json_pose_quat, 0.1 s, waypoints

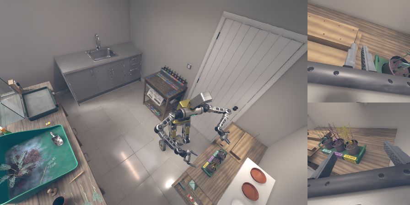R 568 -209 187, 61 75 -26, 77 -63 0, 110. L 497 347 114, 81 41 -42, 45 -89 0, 13. Base. Camera 805 -892 1475, -62 30 -73, 33 94 11
{"right": {"position": [0.568, -0.209, 0.187], "rotation": [0.261, -0.717, -0.339, -0.550], "gripper": 0.110}, "left": {"position": [0.497, 0.347, 0.114], "rotation": [0.125, -0.821, -0.195, -0.522], "gripper": 0.013}, "base": [0.000, 0.000, 0.000]}

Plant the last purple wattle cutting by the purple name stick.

{"right": {"position": [0.567, -0.209, 0.188], "rotation": [0.258, -0.719, -0.337, -0.550]}, "left": {"position": [0.493, 0.431, 0.114], "rotation": [0.133, -0.817, -0.208, -0.521]}}
